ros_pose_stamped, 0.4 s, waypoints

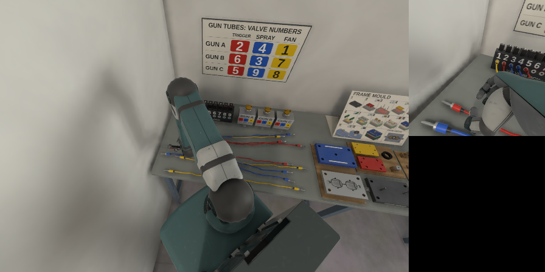R 552 -71 48, 37 35 -86, 69 -73 0, 12, tips 18 28 106, 18 66 107, 7 44 74. Base. Head -37 55. Camera -2 130 953, 46 -34 -82, -60 -80 0
pose: {position: {x: 0.5515, y: -0.0707, z: 0.0483}, orientation: {x: -0.895, y: -0.357, z: -0.248, w: 0.099}}
gripper: {position: 0.0118}
thumb: {thumb_x: 0.0176, thumb_y: 0.0281, thumb_z: 0.1061}
index: {index_x: 0.0177, index_y: 0.0658, index_z: 0.1073}
middle: {middle_x: 0.0065, middle_y: 0.0439, middle_z: 0.0742}
base: {forward: 0.0000, left: 0.0000, turn_left: 0.000}
head: {pan: -0.638, tilt: 0.961}

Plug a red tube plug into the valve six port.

pose: {position: {x: 0.5801, y: -0.0428, z: 0.0161}, orientation: {x: -0.880, y: -0.409, z: -0.217, w: 0.102}}
gripper: {position: 0.0080}
thumb: {thumb_x: 0.0177, thumb_y: 0.0299, thumb_z: 0.1067}
index: {index_x: 0.0178, index_y: 0.0646, index_z: 0.1079}
middle: {middle_x: 0.0065, middle_y: 0.0436, middle_z: 0.0746}
base: {forward: 0.0001, left: 0.0000, turn_left: 0.000}
